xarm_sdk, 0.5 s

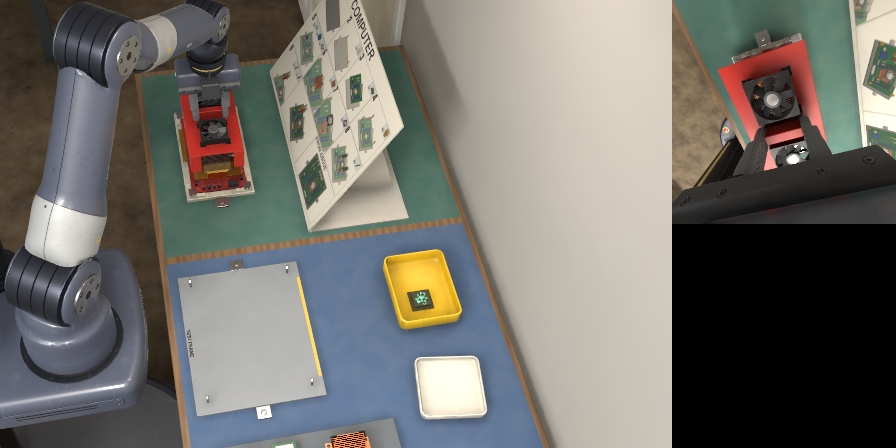R 343 397 941, 0 0 -100, 100 0 0, 43. Base. Camera 236 -845 2269, 17 57 -80, 98 -21 6
arm.set_servo_cartesian([342.7, 397.1, 940.9, -180.0, 0.1, 89.7])
arm.set_gripper_position(331)
base.move(0.0, 0.0, 0.0)

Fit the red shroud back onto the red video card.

arm.set_servo_cartesian([342.7, 397.8, 916.1, -180.0, 0.1, 89.7])
arm.set_gripper_position(231)
